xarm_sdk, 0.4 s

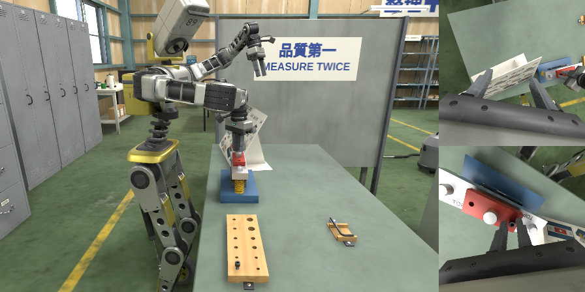R 346 -54 158, 0 1 -100, -76 65 0, 18. L 415 254 439, 28 -9 -96, -29 -96 1, 74. Base. Camera 463 -1130 509, -17 94 -30, 98 18 0
right.set_servo_cartesian([345.8, -53.9, 157.8, 179.8, 0.2, -130.5])
right.set_gripper_position(142)
left.set_servo_cartesian([415.1, 254.0, 438.7, 179.6, -17.0, -17.0])
left.set_gripper_position(571)
base.move(0.0, 0.0, 0.0)

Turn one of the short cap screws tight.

right.set_servo_cartesian([346.1, -54.1, 157.9, 179.8, 0.2, -130.5])
right.set_gripper_position(28)
